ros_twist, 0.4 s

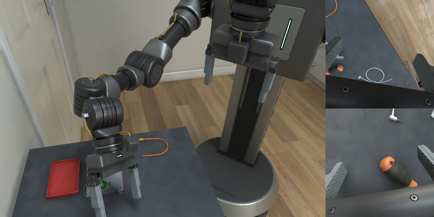R 776 -86 79, 42 50 -75, 89 -5 46, 110. L 525 49 304, 0 0 -100, 0 100 0, 110. Camera 989 161 603, -66 -42 -62, -54 84 1

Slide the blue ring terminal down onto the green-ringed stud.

right_twist: {linear: {x: -0.011, y: -0.026, z: -0.021}, angular: {x: -0.68, y: 0.36, z: -0.19}}
right_gripper: {position: 0.110}
left_twist: {linear: {x: 0.000, y: 0.000, z: 0.000}, angular: {x: 0.00, y: 0.00, z: 0.00}}
left_gripper: {position: 0.110}
